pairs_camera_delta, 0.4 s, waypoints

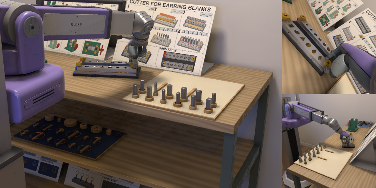R -30 -121 1860, -2 92 38, -16 -38 91, 17, tips 13 31 122, 25 63 123, 5 62 122, -8 30 72, -16 31 63. Base. Camera 626, 1 -93 -37

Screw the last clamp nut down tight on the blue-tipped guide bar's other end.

position x=-2 y=+0 z=+0 rotation rx=-0.5 ry=+44.2 rz=+16.7 grip=-15 thumb thumb_x=+7 thumb_y=+29 thumb_z=-13 index index_x=-3 index_y=-16 index_z=-5 middle middle_x=+0 middle_y=-14 middle_z=-6 ring ring_x=+0 ring_y=-2 ring_z=-6 little little_x=+0 little_y=-1 little_z=-4 | base forward=+0 left=+0 turn_left=+0.0
